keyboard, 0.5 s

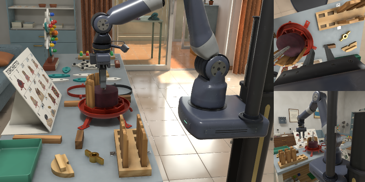R -121 365 1066, 0 100 0, 21 0 -98, 36. Base. Camera 587, 1 35 94, 100 -2 0

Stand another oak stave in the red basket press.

> d41 f13 s69 q46
